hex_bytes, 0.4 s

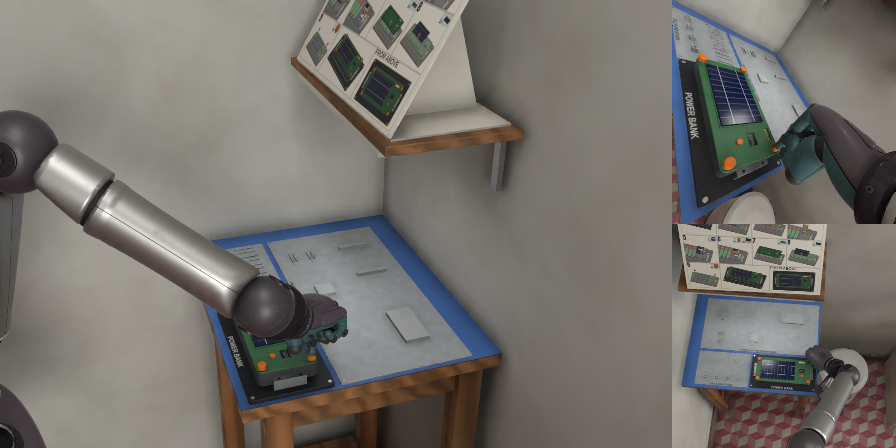R -33 716 949, 10 98 20, 43 -22 88, 0, tips 21 44 80, 18 48 125, 6 44 74, -10 40 66, -22 39 60. Base. Camera 771, 0 47 89, 100 0 0

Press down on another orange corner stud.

80F7EC7FD800800800FFF8008008007F38027FE800800800800800800800800800800800800
